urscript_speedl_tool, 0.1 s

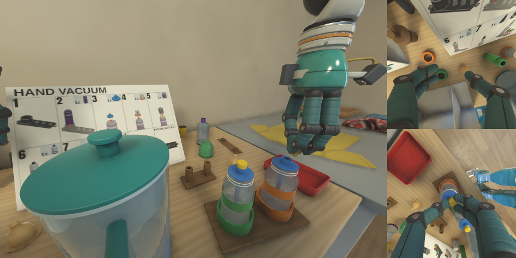R 191 109 215, -1 100 -8, -18 -8 -98, 7, tips 0 -13 146, 12 12 147, -12 11 147. L -392 97 213, -1 100 0, 99 1 11, 50, tips 0 34 145, 12 -33 147, -12 -33 147. Base. Head -5 21. Camera 1062, 0 35 94, 100 0 0

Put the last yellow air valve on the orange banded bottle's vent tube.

speedl(in_tool([-0.040, -0.018, 0.000, 0.00, 0.00, 0.00]), a=5) # right
rq_move(255) # right
set_thumb([0.000, 0.000, 0.000]) # right
set_index([0.000, 0.000, 0.000]) # right
set_middle([0.000, 0.000, 0.000]) # right
speedl(in_tool([0.000, 0.000, 0.000, 0.00, 0.00, 0.00]), a=5) # left
rq_move(154) # left
set_thumb([0.000, 0.000, 0.000]) # left
set_index([0.000, 0.000, 0.000]) # left
set_middle([0.000, 0.000, 0.000]) # left
set_base([0.000, 0.000, 0.00])
set_head([0.00, 0.00])
